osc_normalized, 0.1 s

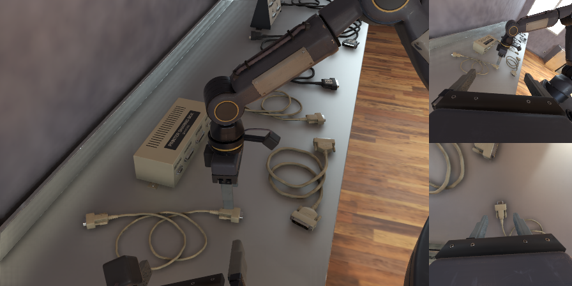R 531 -139 73, -9 -1 -100, -16 99 0, 56. L 485 194 274, 20 -92 -34, -89 -31 33, 110. Camera 352 499 711, 25 -75 -61, -95 -33 1

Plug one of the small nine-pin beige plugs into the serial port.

[-0.003, 0.005, -0.019, 0.000, 0.000, 0.000, -0.02, 0.000, 0.000, 0.000, 0.000, 0.000, 0.000, -1.00]
